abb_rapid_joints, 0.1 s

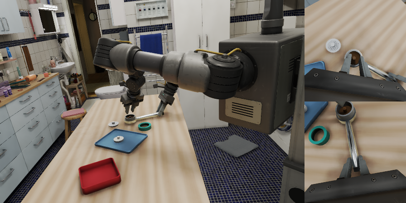R joints 72 10 -73 76 -65 -17 -103, 611 40 18, 22 48 -85, 91 -41 0, 21. L joints 104 25 -120 94 -50 -17 -29, 671 191 70, 52 -6 -85, -11 -99 0, 23. Torso joints 718. Base. Camera -274 780 506, 74 -58 -34, -65 -76 -10
T_ROB_R: MoveAbsJ [71.5,10.3,-72.7,76.1,-65.3,-17.2,-102.6], vmax, fine, tool0;
T_ROB_R: g_MoveTo 21.4;
T_ROB_L: MoveAbsJ [103.7,24.7,-120.2,93.9,-49.7,-17.4,-29.0], vmax, fine, tool0;
T_ROB_L: g_MoveTo 23.5;
Set_torso [717.9];
Set_base [0.0,0.0,0.0];

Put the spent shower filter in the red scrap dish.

T_ROB_R: g_MoveTo 15.5;
T_ROB_L: MoveAbsJ [102.4,24.4,-120.5,92.7,-48.7,-17.8,-30.0], vmax, fine, tool0;
T_ROB_L: g_MoveTo 18.5;
